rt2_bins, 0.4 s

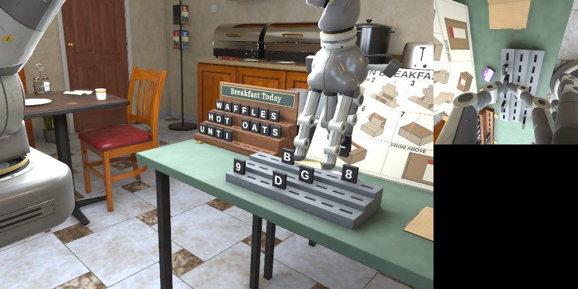R 607 -315 164, 32 -2 -95, -94 6 -32, 6, tips 0 -17 176, 30 111 168, 0 12 178, -30 111 167. Base. Camera -73 -571 340, 72 63 -29, 66 -75 1

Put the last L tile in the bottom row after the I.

0 151 197 121 128 128 128 255 128 128 128 128 128 128 128 128 128 128 128 128 128 128 128
